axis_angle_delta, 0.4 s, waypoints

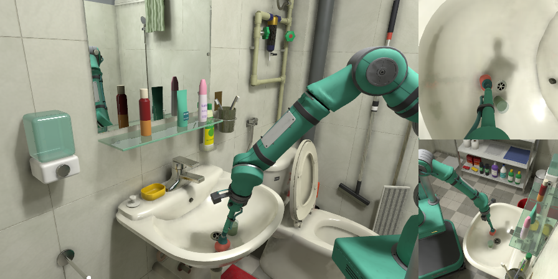R 302 510 702, 23 18 -96, 76 58 29, 0. Camera -435 643 1303, 95 -11 -31, -11 -99 2

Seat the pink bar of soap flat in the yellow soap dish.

position: 0.1 0.5 2.2; rotation: 0.73 -0.62 0.29 1.6
